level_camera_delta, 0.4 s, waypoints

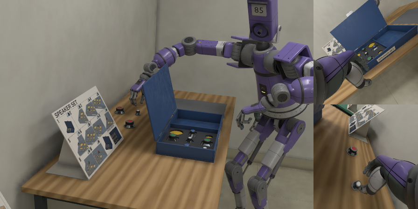R -79 695 2056, 0 100 0, -71 0 -70, 37, tips 15 21 124, 23 73 125, 6 72 125, -10 40 66. L 440 624 1558, -8 100 3, 94 9 -34, 26, tips 15 -26 124, 24 -67 126, 6 -67 125, -10 -40 66. Base. Camera 771, 1 32 95, 100 -4 0

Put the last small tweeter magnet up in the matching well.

R501540500500500500499t500501500i500499500m500499500r500500501 Lt499500500i500500500m500500500r500500500 B500500500
